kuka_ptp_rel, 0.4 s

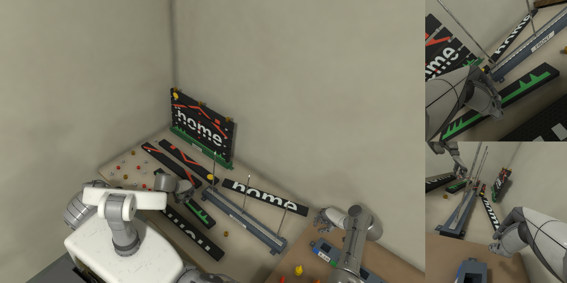R joints 47 60 -29 68 113 -77 -57, 690 -411 137, -2 24 -97, 42 88 21, 4, tips 16 36 135, 17 65 136, 7 47 80, -11 43 71. L joints 24 44 -48 135 17 -88 57, 515 163 63, 1 1 -100, -98 21 0, 4, tips 17 -36 122, 19 -66 123, 7 -48 70, -11 -46 61. Torso joints 702. Base. Camera -179 -397 1270, 62 39 -68, 56 -83 4

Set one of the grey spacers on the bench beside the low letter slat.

R: PTP_REL {A1 -0.01, A2 0.02, A3 0.01, A4 0.05, A5 0.01, A6 0.01, A7 0.02}
R: GRIP(4.0)
L: PTP_REL {A1 6.70, A2 -5.17, A3 -7.19, A4 -3.01, A5 5.28, A6 6.11, A7 -10.68}
L: GRIP(0.0)
